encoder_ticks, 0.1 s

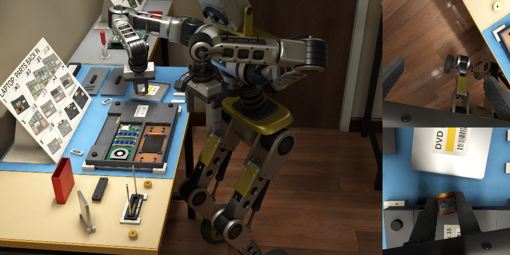R joints 100 56 -94 134 -78 106 18, 281 -236 79, -15 -26 -95, -86 50 0, 26. L joints -20 129 42 99 129 -97 33, 381 302 270, 0 0 -100, 0 -100 0, 110. Torso joints 347. Base. Camera 1093 1319 1054, -46 -70 -55, -82 57 -3
3186,2689,975,3571,1163,3249,2254,26,1815,3520,2520,3179,3513,947,2425,110,347,0,0,2048

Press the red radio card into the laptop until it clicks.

3217,2601,939,3540,1129,3219,2105,0,1815,3519,2520,3179,3512,948,2425,110,348,0,0,2048
